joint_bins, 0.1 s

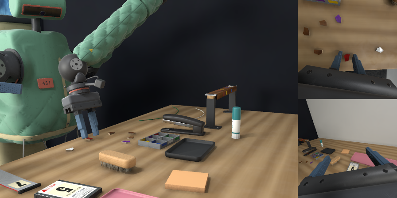R joints 9 42 35 123 -93 65 -29, 645 -536 200, 84 53 -9, 54 -83 17, 110. L joints 126 1 -117 121 89 -57 109, 537 -198 22, 34 -5 -94, -14 -99 0, 32. Torso joints 458. Camera 1185 -866 258, -54 83 -14, 84 54 -1

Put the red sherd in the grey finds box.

128 128 128 128 128 128 128 255 128 128 128 128 127 128 130 74 128
